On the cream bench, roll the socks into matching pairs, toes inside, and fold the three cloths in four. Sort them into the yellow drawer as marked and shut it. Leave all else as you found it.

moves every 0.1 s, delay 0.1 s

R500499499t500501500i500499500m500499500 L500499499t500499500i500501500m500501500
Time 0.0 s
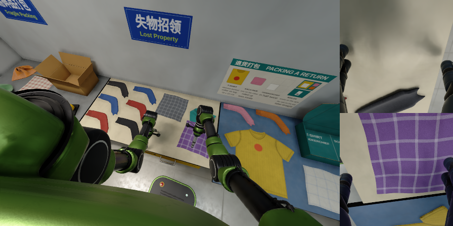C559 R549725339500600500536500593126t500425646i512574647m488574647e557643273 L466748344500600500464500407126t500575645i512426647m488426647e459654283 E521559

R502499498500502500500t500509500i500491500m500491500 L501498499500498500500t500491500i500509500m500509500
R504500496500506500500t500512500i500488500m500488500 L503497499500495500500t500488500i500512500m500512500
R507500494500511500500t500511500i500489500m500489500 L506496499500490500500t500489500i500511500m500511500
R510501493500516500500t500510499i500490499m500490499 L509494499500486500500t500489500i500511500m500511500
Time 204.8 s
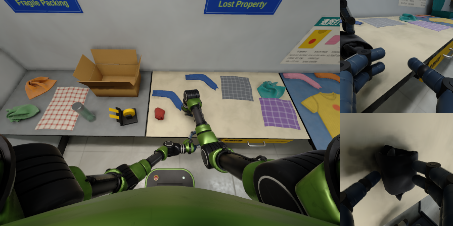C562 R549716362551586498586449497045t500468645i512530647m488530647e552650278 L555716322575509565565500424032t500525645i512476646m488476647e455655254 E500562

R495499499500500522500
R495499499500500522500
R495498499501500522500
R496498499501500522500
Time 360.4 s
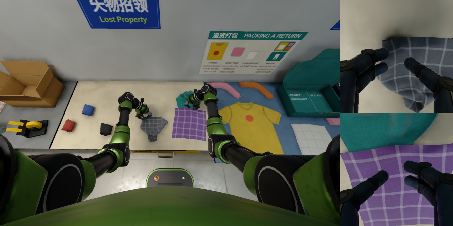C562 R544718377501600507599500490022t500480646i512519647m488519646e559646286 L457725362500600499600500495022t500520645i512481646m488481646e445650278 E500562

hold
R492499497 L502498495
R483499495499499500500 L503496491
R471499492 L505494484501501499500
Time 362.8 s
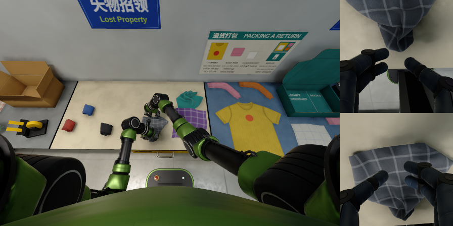C562 R472722361501600500600499497022t500480645i512519647m488519646e533641289 L471717319501600505599500487022t500520645i512481646m488481646e447654233 E500562

hold
hold
hold
hold
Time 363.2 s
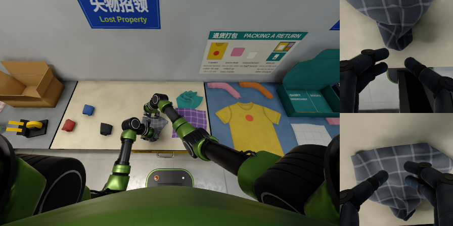C562 R472722361500600500600500497022t500480646i512519647m488519646e532641289 L471717319501600504599500487022t500520645i512481646m488481646e447654233 E500562

R502500499 L497499504500500499500
R503501500 L493500509
R505503501 L487500516500499499500
R505504501 L484501521499498499500
R506505501 L481500525499497499500
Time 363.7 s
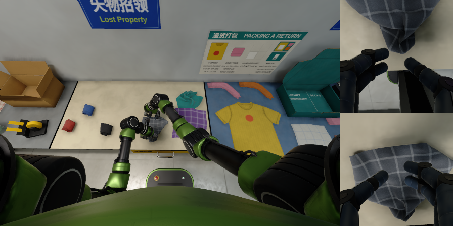C562 R473722361500600500600500497022t500480645i512519647m488519646e533641289 L469718322502600504599499487022t500520645i512481646m488481646e448655235 E500562

R506505501 L481501525499497498500
R507505501 L481500525
R507504501 L481500525499498499500
R506504501 L480500526499497499500
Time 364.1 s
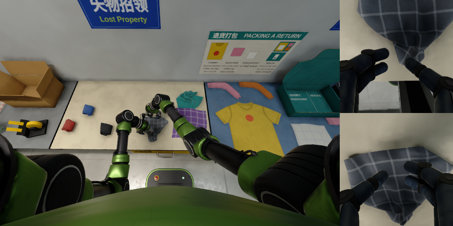C562 R475724362500600500600500497022t500480645i512519647m488519646e533641290 L463718330504600503599496490022t500520645i512481646m488481646e448655244 E500562

R506504501 L480501525499497499500
R506504501 L480501525499498498500
R506505500 L481500525499498498500
R505505500 L482501526499498499500
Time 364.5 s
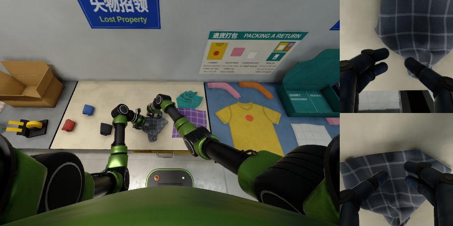C562 R477726362500600500600500497022t500480645i512519647m488519646e534641290 L455719340506600502600494493022t500520645i512481646m488481646e447655255 E500562

R505505500500499500500 L484503527499497499500
R505507501 L487505528500497499500
R505510501 L490506528500497498500
R504512501 L492508529499498498500
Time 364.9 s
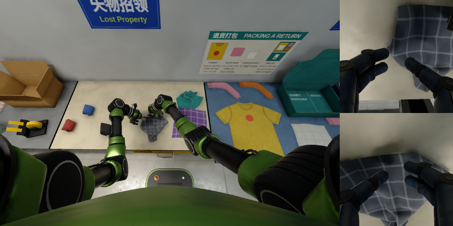C562 R478728363500600500600500498022t500480645i512519647m488519646e534640291 L449720350508600500600492497022t500520645i512481646m488481646e444653266 E500562

R503512501 L494509529499498498500
R502510500 L496508524499498499500
R502507499 L497505518
R501503499 L499502510500499500500
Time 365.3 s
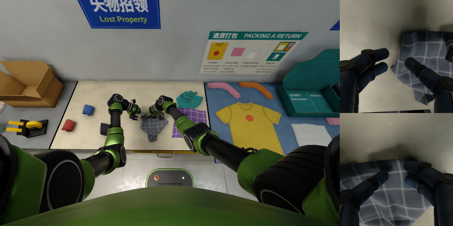C562 R479733363500600500600500498022t500480645i512519647m488519646e533638294 L447723360511599499599489499022t500520645i512481646m488481646e441650277 E500562

hold
hold
hold
hold
